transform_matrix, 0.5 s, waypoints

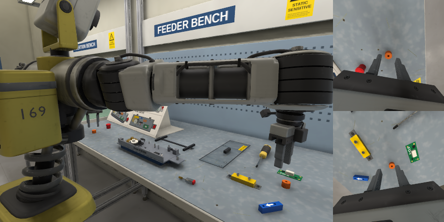R 408 -512 82, 0 2 -100, 92 -40 0, 37. L 411 429 50, 0 0 -100, -78 62 0, 38. Base. Camera -221 -506 343, 82 54 -20, 55 -83 0
right matrix: 0.400 0.916 0.004 0.408 0.916 -0.400 0.018 -0.512 0.018 -0.004 -1.000 0.082; gripper: 0.037
left matrix: -0.620 -0.785 0.001 0.411 -0.785 0.620 -0.002 0.429 0.001 -0.002 -1.000 0.050; gripper: 0.038
base: 0.000 0.000 0.000

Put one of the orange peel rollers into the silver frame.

right matrix: 0.396 0.918 0.005 0.409 0.918 -0.396 0.001 -0.528 0.003 0.004 -1.000 0.051
